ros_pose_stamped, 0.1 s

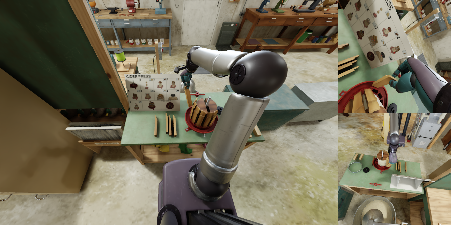R 592 14 271, -21 -26 -94, 86 40 -30, 0, tips 15 35 124, 16 54 125, 7 45 63, -10 43 56, -22 42 50. Base. Camera 16 151 772, 59 -2 -81, -3 -100 0
pose: {position: {x: 0.5921, y: 0.0140, z: 0.2714}, orientation: {x: -0.521, y: -0.837, z: 0.167, w: 0.024}}
gripper: {position: 0.0000}
thumb: {thumb_x: 0.0151, thumb_y: 0.0352, thumb_z: 0.1242}
index: {index_x: 0.0162, index_y: 0.0545, index_z: 0.1254}
middle: {middle_x: 0.0067, middle_y: 0.0451, middle_z: 0.0631}
ring: {ring_x: -0.0102, ring_y: 0.0431, ring_z: 0.0557}
little: {little_x: -0.0217, little_y: 0.0417, little_z: 0.0505}
base: {forward: 0.0000, left: 0.0000, turn_left: 0.000}

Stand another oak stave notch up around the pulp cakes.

pose: {position: {x: 0.5896, y: -0.0109, z: 0.2627}, orientation: {x: -0.501, y: -0.848, z: 0.173, w: 0.019}}
gripper: {position: 0.0001}
thumb: {thumb_x: 0.0162, thumb_y: 0.0438, thumb_z: 0.1217}
index: {index_x: 0.0176, index_y: 0.0460, index_z: 0.1225}
middle: {middle_x: 0.0067, middle_y: 0.0451, middle_z: 0.0630}
ring: {ring_x: -0.0103, ring_y: 0.0434, ring_z: 0.0556}
little: {little_x: -0.0210, little_y: 0.0409, little_z: 0.0510}
base: {forward: 0.0000, left: 0.0001, turn_left: 0.000}
